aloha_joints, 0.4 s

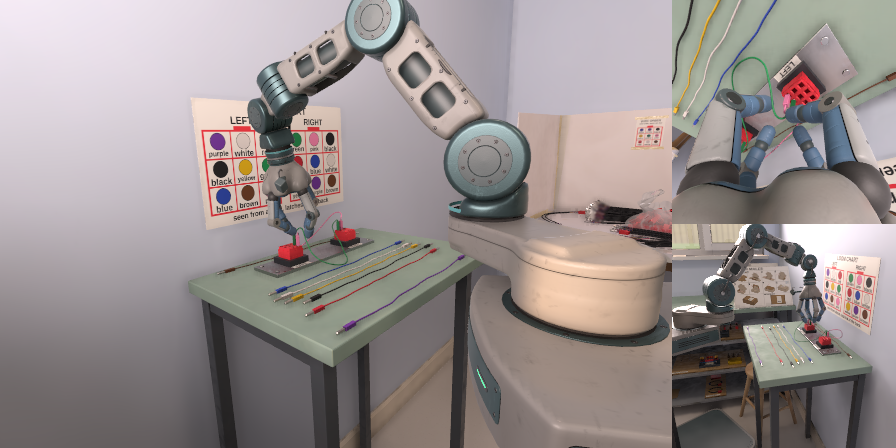R joints 62 -46 30 90 25 59 -8, 509 -340 932, -10 -20 -97, 87 -49 1, 44, tips 0 -32 158, 16 0 149, 0 31 157, -31 0 158. Torso joints 578. Base. Camera 239 434 1120, 22 -95 -22, -98 -22 -4
[1.080, -0.811, 0.531, 1.578, 0.442, 1.033, -0.135, 0.28, 0.000, -0.032, 0.158, 0.016, 0.000, 0.149, 0.000, 0.031, 0.157, -0.031, 0.000, 0.158, 0.578, 0.000, 0.000, 0.000]

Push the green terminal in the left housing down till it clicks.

[1.072, -0.796, 0.574, 1.567, 0.454, 1.016, -0.146, 0.28, 0.000, -0.032, 0.158, 0.057, 0.000, 0.163, 0.000, 0.032, 0.157, -0.032, 0.000, 0.157, 0.577, 0.000, 0.000, -0.001]
